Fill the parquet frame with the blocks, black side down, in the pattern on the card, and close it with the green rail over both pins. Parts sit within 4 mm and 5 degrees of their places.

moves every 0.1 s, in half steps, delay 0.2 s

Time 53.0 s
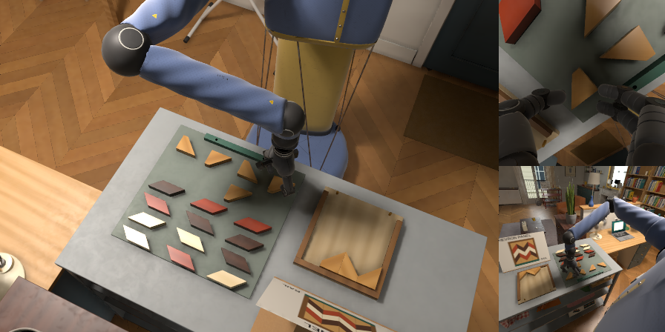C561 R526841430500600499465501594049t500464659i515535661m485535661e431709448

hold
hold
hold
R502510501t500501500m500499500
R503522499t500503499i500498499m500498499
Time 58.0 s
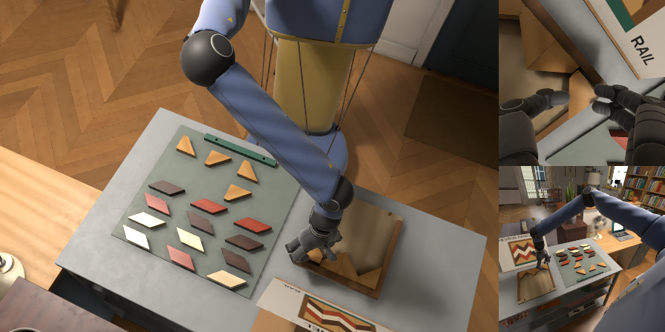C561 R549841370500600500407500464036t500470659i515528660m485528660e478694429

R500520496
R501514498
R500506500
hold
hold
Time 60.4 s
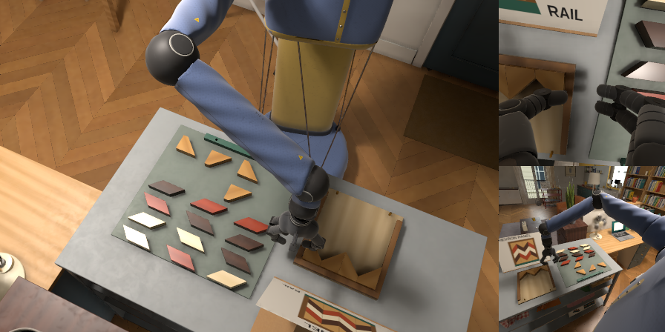C561 R534838377501600499410501543044t500466659i515532661m485533661e459700434

R438498538500600500500
R439498536500600500500e430532535
R441500535502598501500e440526532
R444502534502594501500e442528533
R451506532500582500500
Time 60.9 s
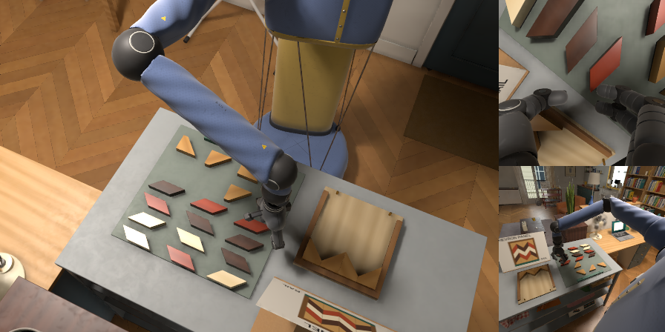C561 R516838387500600499484501599044t500466659i515532661m485533661e437707443

R465512525500560500500
R480514514502536501500
R493508506502516501500
hold
R502498501
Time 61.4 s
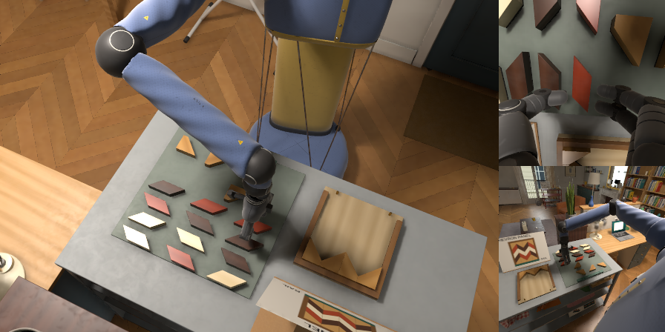C561 R505841393500600500541500591044t500466659i515532661m485533661e425714451

R501498503
hold
hold
R502510501t500504500i500496500m500495500
R502522501t500504499i500498499m500498499
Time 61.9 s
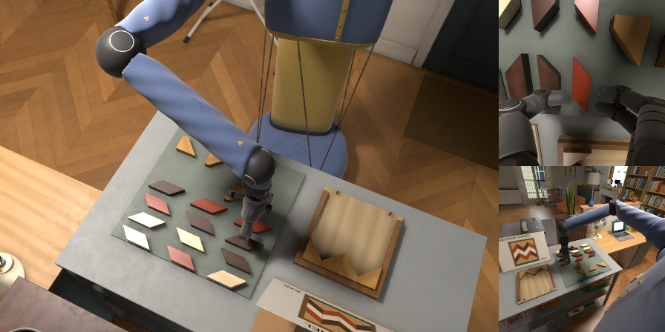C561 R505841393500600500542500591044t500466659i515532661m485533661e425715451

R500528500t500504500i500497500m500497500
R500526500i500499499m500499499
R501514503t500503499i500497499m500497499
Rt500499500i500499500m500499500
Rt500501499i500498499m500498499
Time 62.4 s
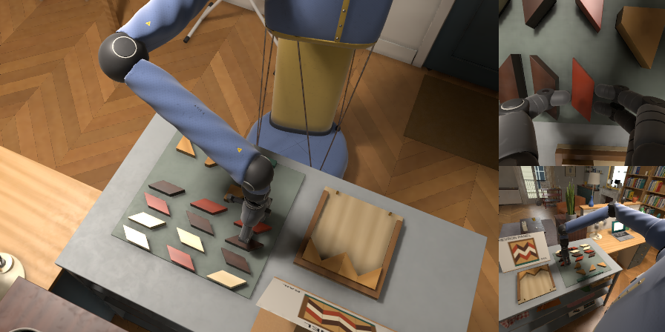C561 R505848393500600500542500591036t500471658i515529660m485530660e426718451

Rt500503499i500496499m500496499
Rt500503501i500496501m500496501
Rt500503501i500496501m500496501
Rt500498501i500501501m500500501
Rt500500499i500500499m500500499
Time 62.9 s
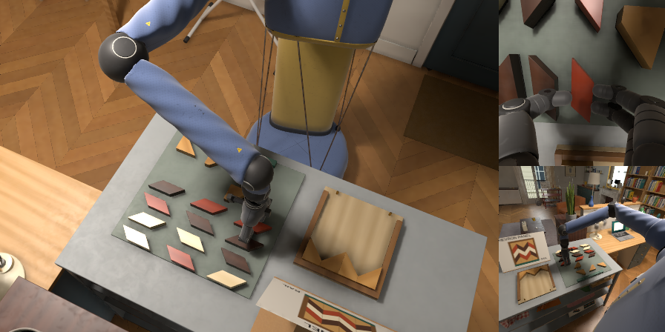C561 R505848393500600500542500591030t500473658i515525659m485526660e426719451

R502496501t500501499i500499499m500499499
R504480501e500484500
R506462500500498500500t500503500i500497500m500498500
R516452498500496500500t500503499m500497499
R527456496500494500500t500503499i500497499
R548470487499488502500t500501501i500498501m500498501
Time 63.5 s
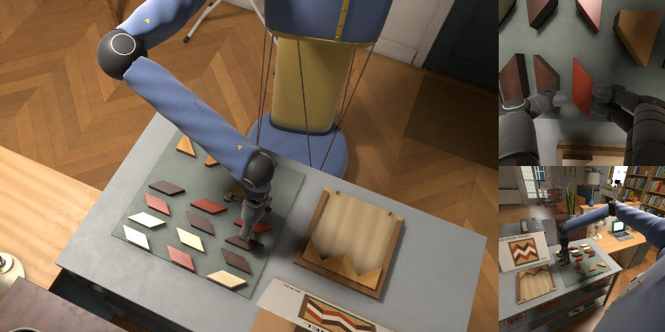C561 R505844393500600500541500591028t500474658i515524659m485524659e425715451

R568488479499484502500t500503501i500496501m500497501
R590498473500480500500m500497501
R570498480500482500500t500504500i500495500m500496500
R529496492t500503500i500495500m500495500
Rt500503500i500495500
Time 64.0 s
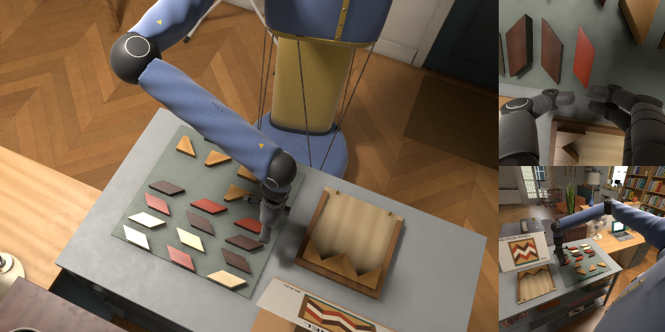C561 R520838388500600500529500596019t500478658i515520660m485521660e437713443

R499496504t500503500i500495500m500495500
Rt500503500i500495500m500495500
Rt500504500i500495500m500495500
Rt500504500i500495500m500495500
Rt500504500i500495500m500495500
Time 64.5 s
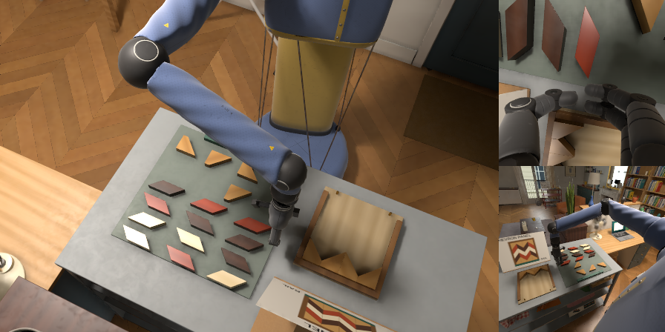C561 R523838387500600499526500597008t500483658i515513660m485514660e440713442

R499496504t500496500i500508500m500506500
R484496507500504500500t500487501i500517500m500516500
R468498511500510500500t500484502i500519500m500518500
R443504521500518500500
R425510527500522500500t500495500
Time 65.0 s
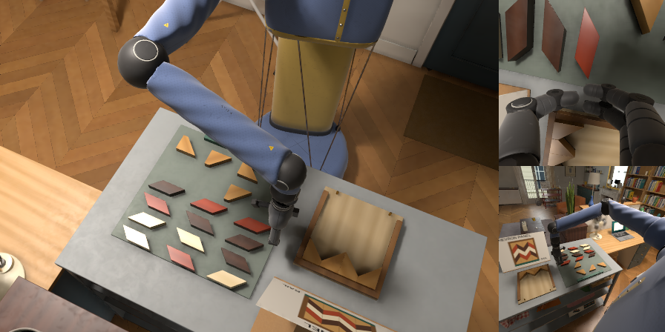C561 R522838387500600500527500596011t500481659i515515660m485515660e439713443

R433512523500518500500
R457512516502512501500t500500499
R482508508502506501500t500500499
hold
hold
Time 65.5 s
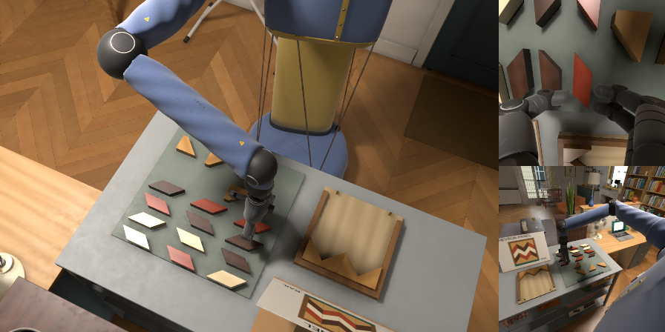C561 R506841392500600500542500591035t500470659i515528660m485528660e425715451

R502498501
hold
hold
R501510503
R501522503e503512499
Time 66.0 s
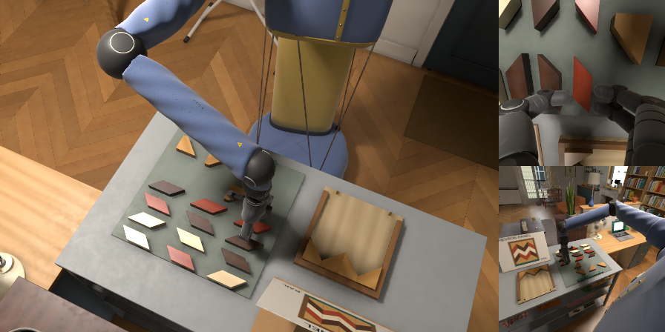C561 R505841392500600500542500591035t500471659i515528660m485528660e425716451

R501526503
R501522503497500501500
R501514503
hold
hold
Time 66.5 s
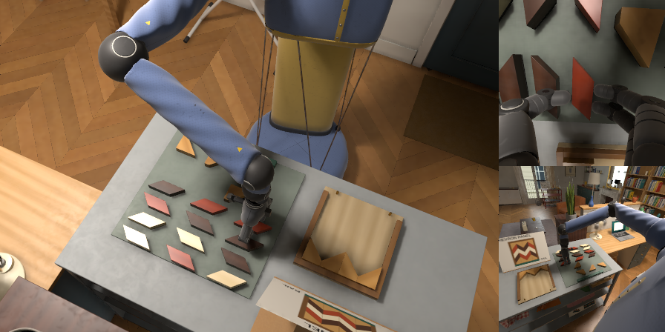C561 R505847393500600500542500591035t500471659i515528660m485528660e426719451

hold
Rt500505500i500495500m500495500
hold
Ri500495500m500495500
Rt500500499i500499499m500500499
Rt500502499i500498499m500498499
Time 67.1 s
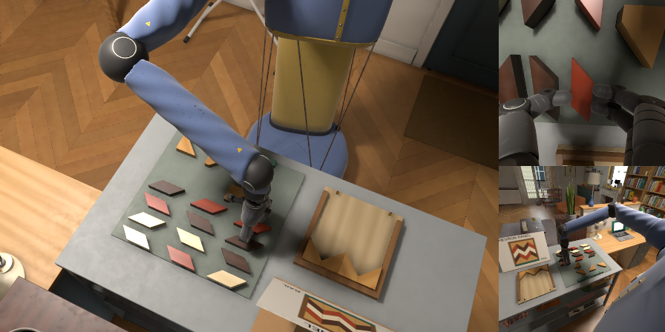C561 R505848393499600499542501591030t500473659i515525661m485525660e425719451

Rt500502498
R501488503t500503499i500497499
R504470501500498500500
R511456500t500503499m500498499
R521450495500496500500t500504499i500497499m500497499
R539460489500490500500t500504498i500496499
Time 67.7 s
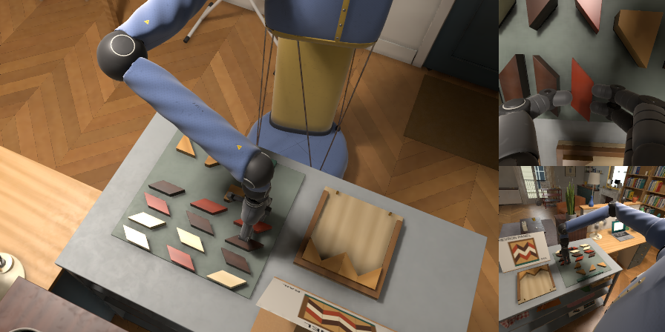C561 R505844393500600499542501591029t500473658i515524660m485525660e425717451

R560480485502486501500t500505498m500496499e550488466
R580494477502482501500i500495499
R598498469500476500500t500506497i500495498m500495498
R609498467499474502500
R614496467497472501500
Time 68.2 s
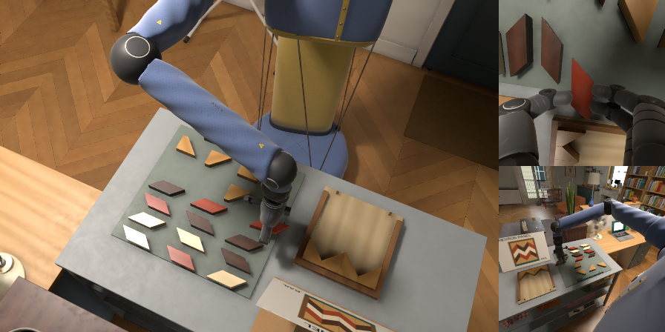C561 R520838388500600500530500595028t500474659i515524661m485524660e435713445

R616496468498472499500
R616496468498472499500
R616496466498470499500
R617498464500470500500
R616498466500472500500e636458471
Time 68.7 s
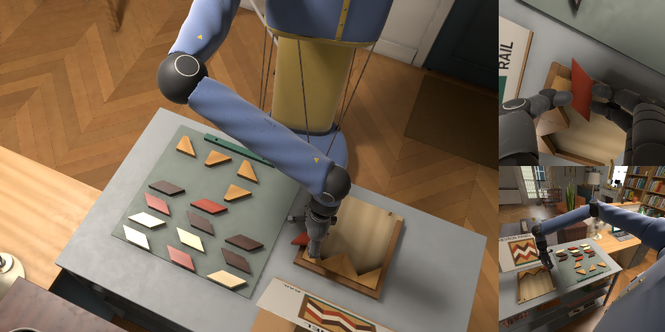C561 R551838378500600500503500600028t500474659i515524660m485524660e463714432

R616498466497472501500e634454477
R609492467496474500500
R599496472498476499500
R581496474498480499500
R563500482498484499500
